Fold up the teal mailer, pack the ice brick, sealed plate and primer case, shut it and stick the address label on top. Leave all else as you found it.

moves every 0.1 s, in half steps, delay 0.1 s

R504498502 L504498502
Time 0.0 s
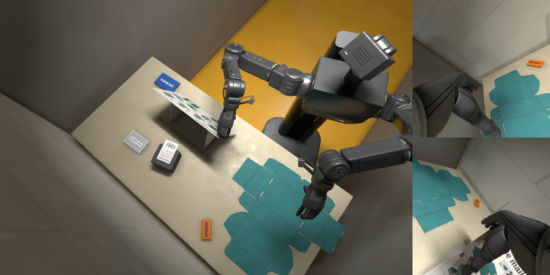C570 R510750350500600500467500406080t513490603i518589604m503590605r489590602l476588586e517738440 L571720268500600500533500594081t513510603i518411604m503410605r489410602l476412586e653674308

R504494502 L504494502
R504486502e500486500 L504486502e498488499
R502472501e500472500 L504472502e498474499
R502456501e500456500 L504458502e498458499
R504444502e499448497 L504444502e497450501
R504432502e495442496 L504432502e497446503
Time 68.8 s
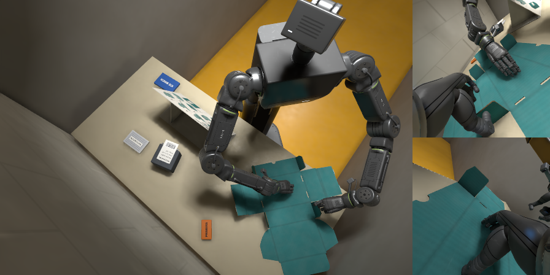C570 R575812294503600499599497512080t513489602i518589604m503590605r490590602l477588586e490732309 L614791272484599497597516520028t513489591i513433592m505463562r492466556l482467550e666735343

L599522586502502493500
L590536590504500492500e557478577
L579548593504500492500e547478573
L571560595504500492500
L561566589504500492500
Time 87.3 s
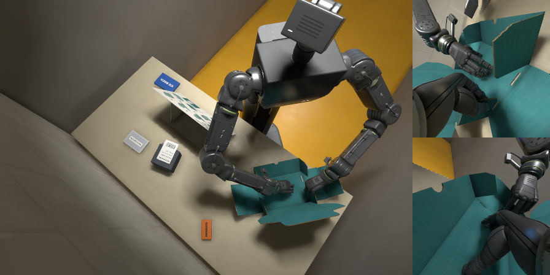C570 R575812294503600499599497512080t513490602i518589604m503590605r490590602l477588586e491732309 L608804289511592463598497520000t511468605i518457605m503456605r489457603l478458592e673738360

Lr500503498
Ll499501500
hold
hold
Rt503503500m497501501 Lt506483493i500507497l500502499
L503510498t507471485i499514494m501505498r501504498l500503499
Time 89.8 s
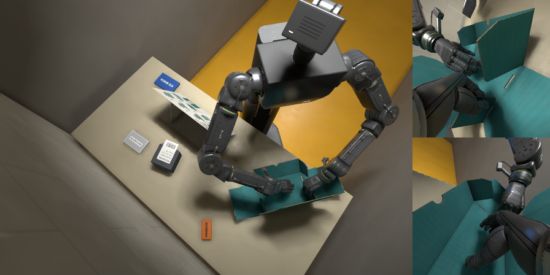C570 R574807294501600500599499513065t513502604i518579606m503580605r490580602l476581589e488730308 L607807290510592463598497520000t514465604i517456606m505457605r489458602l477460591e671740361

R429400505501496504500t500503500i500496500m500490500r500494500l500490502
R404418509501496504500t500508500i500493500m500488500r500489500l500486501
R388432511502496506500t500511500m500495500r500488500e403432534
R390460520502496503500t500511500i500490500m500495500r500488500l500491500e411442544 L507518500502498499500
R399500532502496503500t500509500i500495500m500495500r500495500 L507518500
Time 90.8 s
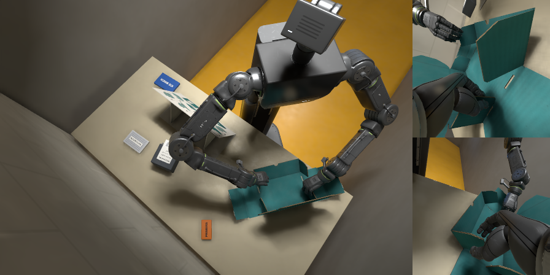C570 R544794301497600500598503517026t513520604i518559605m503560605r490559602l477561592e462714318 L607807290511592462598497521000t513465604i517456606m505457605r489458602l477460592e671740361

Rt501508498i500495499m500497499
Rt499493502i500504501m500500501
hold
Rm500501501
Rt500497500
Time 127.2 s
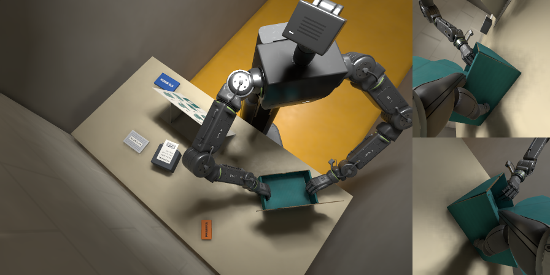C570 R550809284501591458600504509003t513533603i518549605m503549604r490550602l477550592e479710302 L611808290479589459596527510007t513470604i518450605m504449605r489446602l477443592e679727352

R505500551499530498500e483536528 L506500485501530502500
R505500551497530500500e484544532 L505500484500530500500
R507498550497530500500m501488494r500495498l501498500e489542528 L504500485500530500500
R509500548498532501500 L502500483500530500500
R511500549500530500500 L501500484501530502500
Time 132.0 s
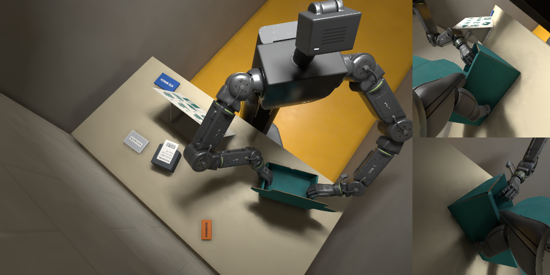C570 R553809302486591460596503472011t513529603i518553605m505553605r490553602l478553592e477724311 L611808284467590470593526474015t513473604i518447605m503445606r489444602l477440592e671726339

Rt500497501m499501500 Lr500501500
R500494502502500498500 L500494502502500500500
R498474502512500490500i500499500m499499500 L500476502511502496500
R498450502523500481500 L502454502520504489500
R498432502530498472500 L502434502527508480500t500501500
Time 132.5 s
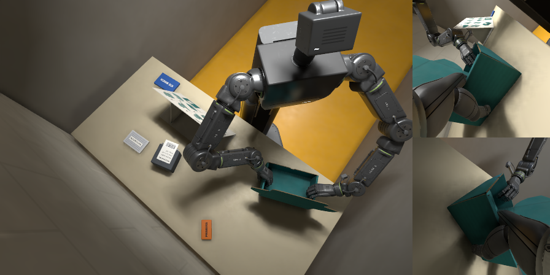C570 R553808302487591462596502472020t513523604i518556605m504556605r490556602l477557592e476723311 L611807284467590472593526474016t513473604i518446605m503445606r489444602l477442592e671725338

R497424504535498471500 L502424502530510476500t500502500
R497420504535498469500 L502420502530510474500t500503500i500499500
R495424503532498472500 L506426503530508476500
R487450506521500479500 L514450500520506485500
R479480507512500490500 L521480497t500501501
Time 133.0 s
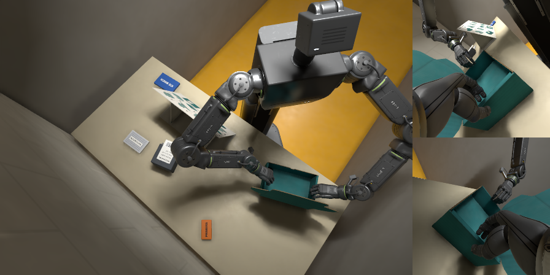C570 R553793303507599484595489472019t513523604i518555605m503556605r490556602l477557592e465711313 L612793285481598492595516473019t513476604i518445605m503445606r489444602l477442592e673709330

R481508507 L519506497
R489522504 L510520499
R497524504e508512497 L504524501
R500522502 L500522502
Lm501500500
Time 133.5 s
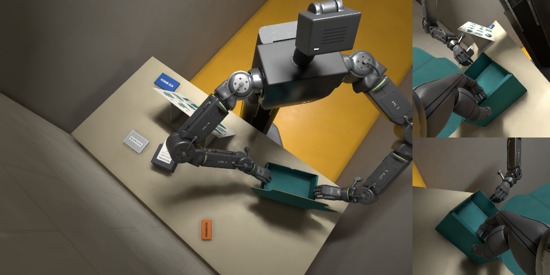C570 R550793304511599489595486471019t513523604i518555605m503555605r490556602l477557592e462709316 L615793285484599497595515472020t513477605i518445605m503445606r489444602l477442592e672709328

Rm500500501
Li500499501
Lm500499500
Rm501501501
Ri501501501 Li500499502
R498518502m501501502 L502516500
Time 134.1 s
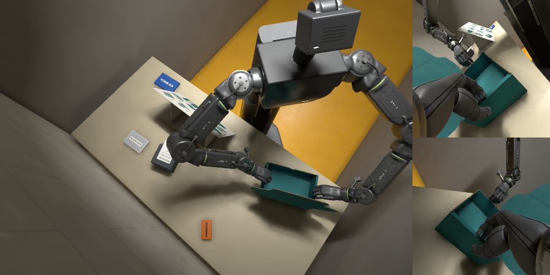C570 R550793304512599489595485471019t513523604i517555605m503555604r490556602l477557592e462709315 L615793285483599498595516472020t513477605i518445604m503444605r489444602l477442592e671709328

R500522502 L502522500i500498502
R500524502 L502526500
R498526502 L502528500
R498526502i501502501m500502502 L502528500499500496500
Rm500502503 Li500498501
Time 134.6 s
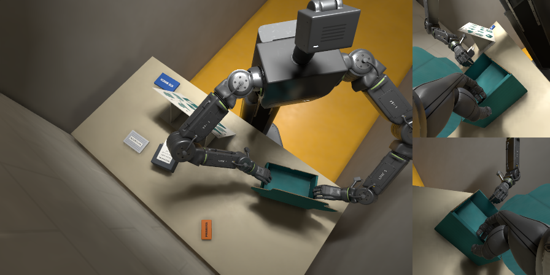C570 R551793304513598488595484471018t513523604i518554605m504555604r490556602l477557592e463710316 L615793285482598498595516472020t513477605i518445605m503444605r489444602l477442592e671710328

R498526502m500502503
Ri500503501 L500528500
Rm500503504
Ri500503502
hold
Ri501504502m500504505
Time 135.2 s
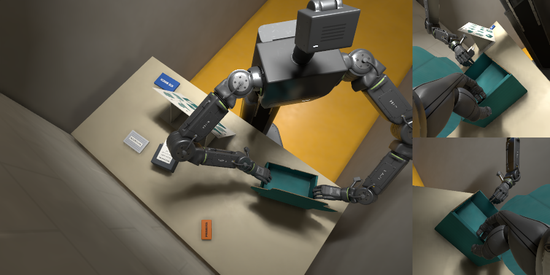C570 R551793304513598488595484472018t513523604i517554605m503554604r490556602l477557592e462710316 L615793285482598498595516472020t513477605i517445605m503444605r489444602l477442592e671710328

hold
Rm501505505 L504518503500494500500t500502500i501495501m500498500r500498500l500498500
Ri501505501 L506500503501482508500
Rm501506505 L505482505501472518500i501495501
L503462507502466525500
Ri500507501m500508505 L501446506502464527500t500502500i500499500m500499500r500498500l500499500
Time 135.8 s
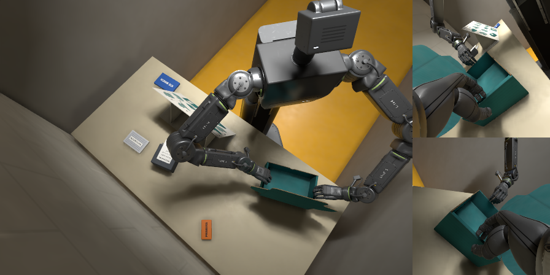C570 R551793304513598488595484472017t513523604i518553606m504553604r490556602l477557592e462710316 L615792285478598497596521480025t513479605i518441606m503442605r489442602l477440592e674711331

L497444508502462527500i500501499
Rm499509505 L495446507502462529500t500503500i500500499m500498500r500497500l500498500
Ri500507500 L493446509504462529500t500502500
Ri500502500m499509506 L491448509504464529500t500502500i500498500m500497500r500498500l500498500
Ri500497499 L489446508504464529500
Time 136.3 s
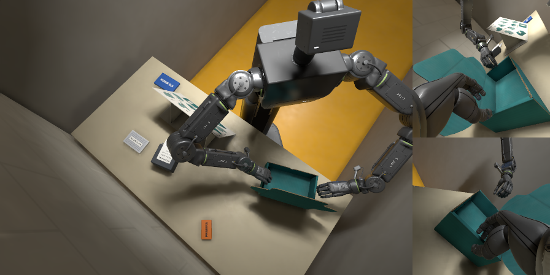C570 R551793304513598488595484472021t513523604i518560606m504554603r490556602l477557592e462710316 L614781286461592490592540506028t512481605i518440605m503441605r489440602l477438592e683710343

Ri500495499m499511507 L487446508502464529500t500503500i500498500m500497500r500498500l500497500
L488448510504462529500t500502500
Ri500498500 L486448510504462529500t500503500i500497500m500498500r500497500l500497500
L487448508504464531500
Ri500498500 L485450506502464531500t500503500i500497500m500498500r500497500l500498500
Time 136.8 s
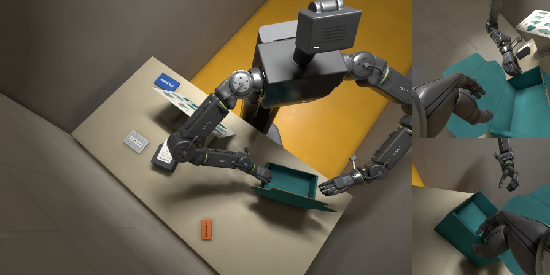C570 R551793304513598488595484472019t513523604i518557605m503554603r490556602l477557592e462710316 L612770288448584481579555528034t512484605i518438605m503437605r489437602l477435592e689710355

L483450504502464531500
L476442500504462525500
Rm500511508 L462426494507460521500m500499500
L447412486508458515500
Rm500512507 L435402476510458512500
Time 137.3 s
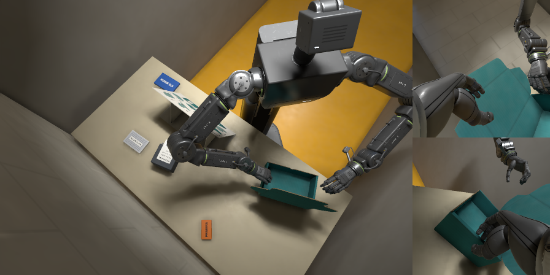C570 R551793304513598488595484472019t513523604i518556606m503553603r490556602l477557592e462710316 L607757288439572466553568550039t512487605i518435605m503435605r489434602l477433592e690715366

Ri499498500 L427400471511458510500
Rm500513507 L426400467511456510500
L431426463509460507500
Ri500498499m500513507 L437466458507468507500
L446512456503480505500
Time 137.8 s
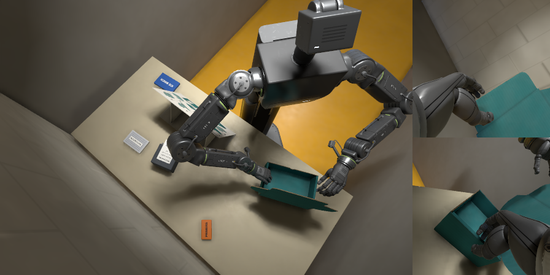C570 R551793304513598488595484472019t513523604i517556606m504554604r490556602l477557592e462710316 L593737282446571455530566569040t512487605i518435605m503435605r489434602l477433592e682729364

L454548455
L467554465
Rm500514507 L481538479
hold
Rm499514507
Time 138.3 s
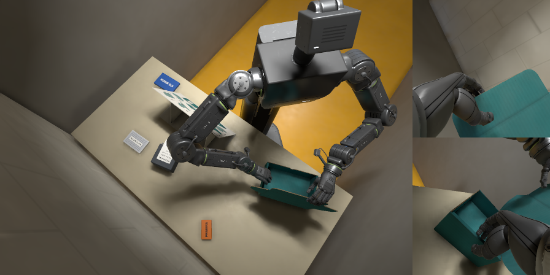C570 R551793304513598488595484472018t513523604i517555605m504554604r490556602l477557592e462710316 L585742275449571451523566572040t512487605i518435605m503435605r489434602l477433592e670741359

hold
hold
Ri501499500m499514507 Lt500494500i500505500m500505500r500506500l500503500
hold
Rm499515507 Li500505500m500505500l500503500
Lt500495500i500505500m500505500r500506500l500503500
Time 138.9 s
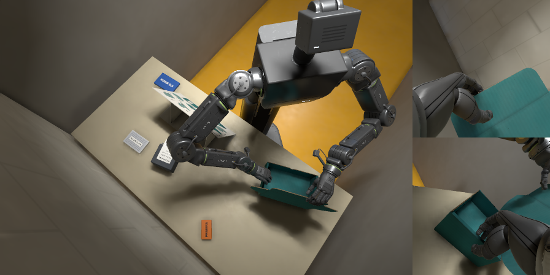C570 R551793304513598488595484472018t513523604i518555605m503554604r490556602l477557592e462710316 L585743274449571451523566572031t512482605i518439605m503439605r489439602l477435592e670741359

Ri500500501 Lt500495500i500505500m500505500r500506500l500503500
Ri499500500 Lt500495500i500505500m500505500r500506500l500504500
Lt500495500i500506500m500505500r500506500l500504500
Lt500495500i500506500m500505500r500506500l500504500
Rm500515506 Lt500495500i500506500m500505500r500506500l500504500
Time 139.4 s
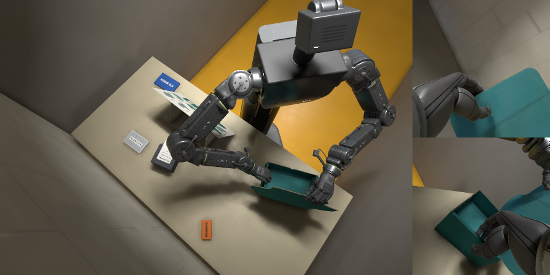C570 R551793304513598488595484472019t513523604i517555605m503554604r490556602l477557592e462710316 L585743274449571451523566572017t512476605i518446606m503446606r489447603l477441592e670741359

Ri501500500 Lt500494500i500506500m500506500r500506500l500505500
Lt500494500i500506500m500506500r500506499l500505500
Lt500498500i499501500m500506500r500506499l500506500
Lt500499499m500506500l500506500
Lt501489496i499508497m500502498r501504500l500508500
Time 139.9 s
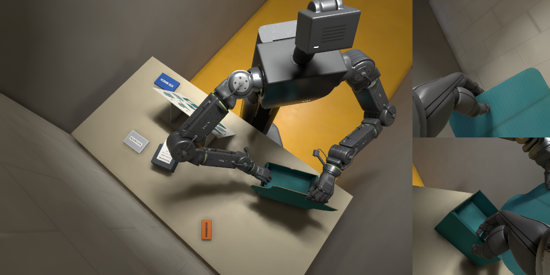C570 R551793304513598488595484472019t513523604i518556605m504555604r490556602l477557592e462710316 L585743274449571451523566572007t513471605i518449606m503454606r489456602l477448592e670741359

Lt503472488i499518493m500505496l500508500
L500502498t506460476i499524488m501508494l501504499
Ri499499500 L503506505493500503500t506458472i499523488m501509494r500501500l501504499
L507510519478500509500i499521489m501509495r501506497l502504498
L510516530464500513500t506461474r501507496l501503499
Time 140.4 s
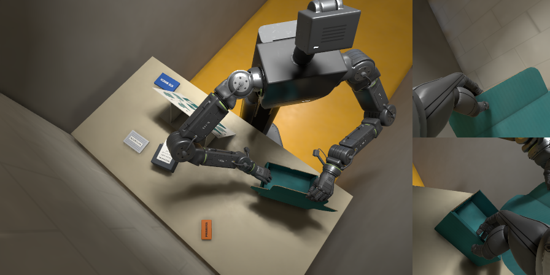C570 R551793304513598488595484472019t513523604i518556605m504555604r490556602l477557592e462710316 L585743275449570450523567571000t513467604i517455604m505457604r490458603l477455592e670741359

Rm499514507 L511520536456500514500
L509526534453498515500r501506497l500502500
L509532534453498515500
L509540532455498516500
L509546532455498516500m497511493l501503499
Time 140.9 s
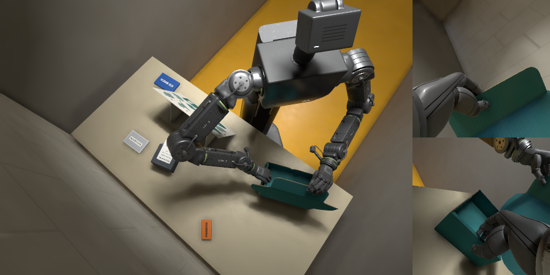C570 R551793304513598488595484472019t513523604i517555605m503555604r490556602l477557592e462710316 L587746282443546432516587546000t514466604i518455605m507457604r489459602l477455592e660752380

Ri501500500 L508552527455498516500t504463475r502508496e374542574
L507556521455498516500
Rm500514506 L504562515458498514500t504465476m497513492r502510495l501503499
L501562508459498514500e429518489
L500560500463498515500e456514467
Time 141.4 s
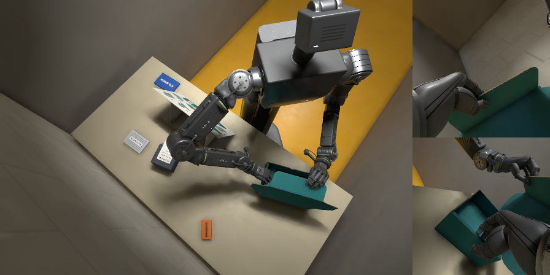C570 R551793304513598488595484472020t513523604i518556605m503555604r490556602l477557592e462710316 L589754288440515422507599514000t513465604i517456604m506456604r490457603l477456592e638760394

Ri500499500m500513506 L497556493468498513500t505464475i499518491m499512494r501511494e477510452
L498546490478500511500t502479490i500509496m499506497r500506497l501501500e489506454
L499530492489500506500t501499500i500499500m501500500r500501500l500499500
Lt501500499i500498500m503500499r501500500
Ri500498500 Lt501500499i500498500m502500499r501500500l500498500
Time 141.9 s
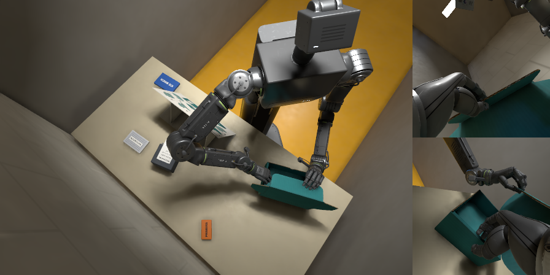C570 R551793304513598488595484472020t513523604i518556605m503555604r490556602l477557592e462710316 L589761288440494420499600493000t512468604i518456604m505454604r489454604l477455592e632762386

Rm500512506 Lt501500499i500498500m501499499r501500499l500498500
Lt501501500i500497500m500498500r501500499l500498500
L499504496t501510500i500490500m500491500r501493499l500487500
Ri499499500 Lt500514501i500483500m498486501r500485498l501484499
L499504496i499482500m498484500r500486497l501485499
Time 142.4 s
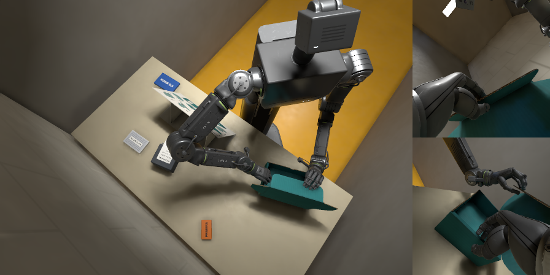C570 R551793304513598488595484472019t513523604i518555605m503555604r490556602l477557592e462710316 L589762288440495420499600494013t513473604i518448605m506447604r490447604l477447592e632762386

Li499486500m498486500r500489497
Li499495500m497491499r500495497l500498500
Li500503500m497497500
L503490505507500497500i501507501m499505501r500500499
Ri500499500 L506468515515500494500m501508501r500504502l499503500
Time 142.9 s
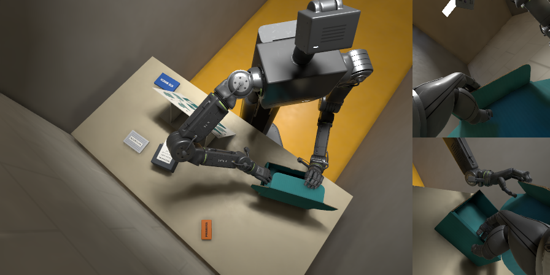C570 R551793304513598488595484472019t513523604i517555605m503555604r490556602l477557592e462710316 L588762288440495420499600495038t513482605i517433605m502431604r490433600l477435591e631762386

L509444524525500492500i501506500r500505502
L511430524529500492500i500505500m501504500
L519428523534500491500i500504499
Ri500499500 L531436523534500491500
Rm500512507 L543446527536500491500i500499500
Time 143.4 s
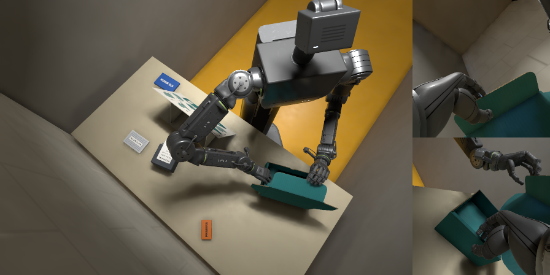C570 R551793304513598488595484472019t513523604i517555605m503555604r490556602l477557592e462710316 L591751292440515421506599514030t513482605i518441605m504439605r490438602l476437591e640759396

L552454530534500491500
L545466525527500492500l501499500
Rm500512506 L528480514517500494500
hold
hold
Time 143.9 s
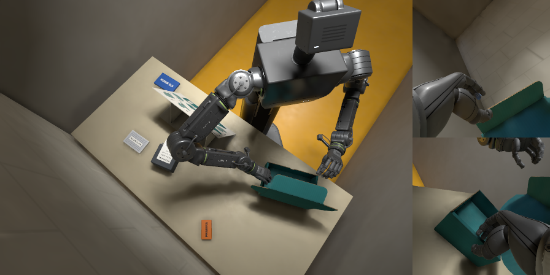C570 R551793304513598488595484472018t513523604i518555605m503554604r490556602l477557592e462710316 L599743298441534427512593534031t513482605i518439606m504439605r490438602l477437591e658750403

Rm500513506
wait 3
Ri500500499m500513506 L501502496
hold
L503502496
hold
hold
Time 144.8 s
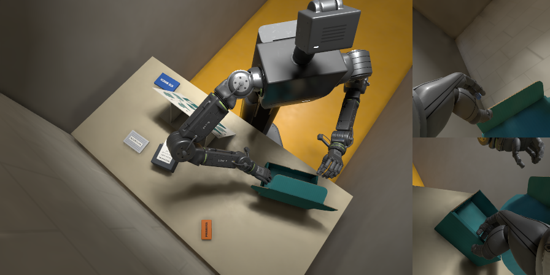C570 R551793304513598488595484472019t513523604i518555605m504555604r490556602l477557592e462710316 L600743297441534426512593534031t513482605i518439606m504439605r490438602l477437591e659749403

Ri501500501
hold
R496518501t500496500i500504501m500517506r500504500l500504500 L507502497
R491482509i500506500m500519506l500505500 L545504497
R483444520t500497500i500504500r500502500l500503500 L588508495t500503500i500497500m500498500r500498501l499498500
R460422539500506498500t500494500i500507500m500519502r500506500l500506500 L621518492t500505500i500495500m500496500r500496501l499496500
R433418555499510494500t500498500i500501500m500494497r500501500l500501500 L633526489t500502500i500498500m500498500r500498500l500498500
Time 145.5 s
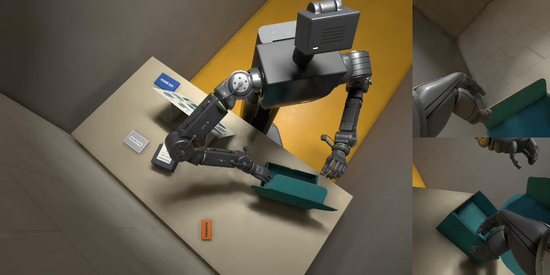C570 R549791305512599489595485471033t512520605i518560605m504570610r490559602l477562592e461708317 L606744297441534427512593534032t513483605i518439606m504439605r490438602l477436591e662747404

R408424551498516490500t500494500i500505500m500493496r500506500l500506500 L630540483t500506500i500494500m500494500r500494500l500494500
R396424535498516490500t500490500i500509500m500498497r500510500l500510500 L623550478t500502500i500498500m500498500r500498500l500498500
R391422512498516488500t500485500i500514500m500509498r500515500l499514499 L620552483500498500500t500507500i500493500m500493500r500493500l500493500
R395420497500516488500t500482500i500517500m500515499r500516500l499514497 L617542499t500511500i500490500m500489500r500490500l500490499
R406424490498516488500t500482499i499515500m500517500r500515500l500513495 L595516530t500516500i500485500m500484500r500485500l500487497e519474521
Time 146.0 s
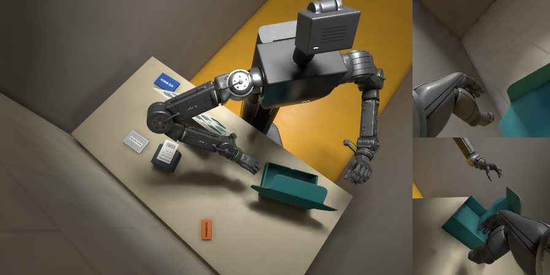C570 R531773313516598486590480463049t512509605i518571606m504571606r490571602l477574592e443694343 L632752293441534427512593534044t513489605i518432606m504433605r490432602l477430592e671741402

R413428489496516489500t500486498i499511499m500514499r500514500 L568488559t500518499i500486500m500483500r500483500l500487495
R413432487495514491500i500507499m500508500l500506497e507366535 L545468581t500513498i500490499m500487500r500489500l500491495
R407428486495514491500e522350517 L536454598i500493498r500492500
R401422487497514492500m500501500e536348515 L530452597
R397416487498514490500e546358519 L518464569
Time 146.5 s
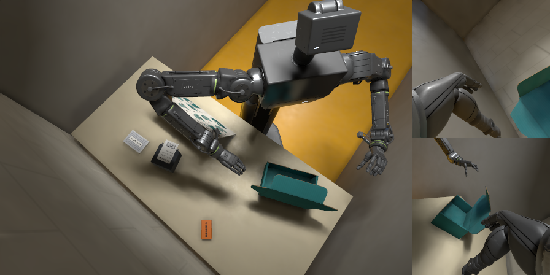C570 R512758310523596482583471453080t512490603i518588605m503589605r489590602l477587586e441671361 L648750304442534426511593534081t513510603i518415606m503411606r490412603l477414587e674732412

R395414486498516490500
R395414486498516488500
R393416486498516488500
R393416486498516488500
R402424490498514490500
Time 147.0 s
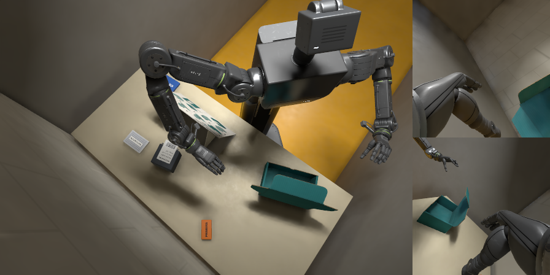C570 R492742308527594478576465445080t512489603i518587605m503590605r489590602l477588586e451645366 L650745313442534426511593534081t512510603i518415605m503411606r490410603l477415587e674726419

R434448494
R468474497498506498500
hold
hold
R500500500
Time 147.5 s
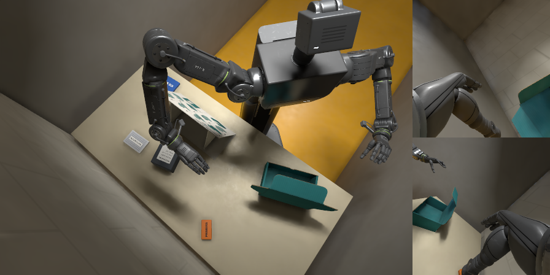C570 R478730306531592474569460440080t512489603i518587605m503590605r489590602l477588586e456638368 L650745313442534426511593534081t512510603i518414605m503411606r490410603l477414587e674726419

Ll499498499
hold
L502500502
L501500504
hold
L501500504
